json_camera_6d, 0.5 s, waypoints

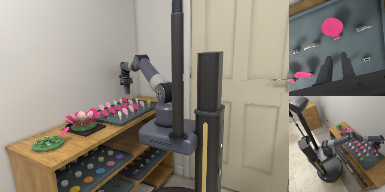R -141 -28 1703, 10 98 18, 57 -20 80, 20. Base. Camera 468, -4 -97 -22
{"arm": {"position": [-0.141, -0.028, 1.703], "rotation": [-0.817, -0.027, 0.576, 0.569, -0.204, 0.797], "gripper": 0.020}, "base": [0.000, 0.000, 0.000]}

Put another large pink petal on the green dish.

{"arm": {"position": [-0.140, -0.029, 1.704], "rotation": [-0.817, -0.027, 0.576, 0.569, -0.202, 0.797], "gripper": 0.020}, "base": [0.006, -0.020, 0.000]}
